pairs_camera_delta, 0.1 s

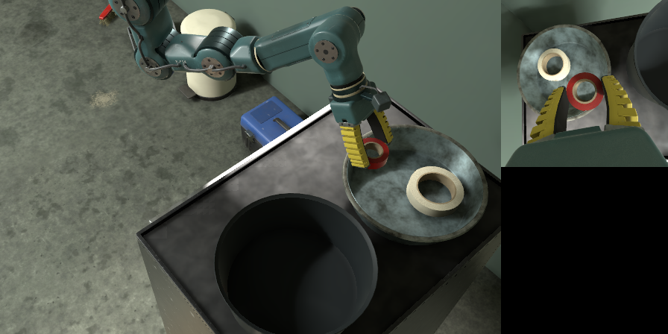R 232 -28 1062, 39 79 47, -66 60 -46, 57. Base. Camera 986, 1 -60 -80

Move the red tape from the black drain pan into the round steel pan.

position x=-1 y=+1 z=+0 grip=-18 | base forward=+32 left=-1 turn_left=+0.0
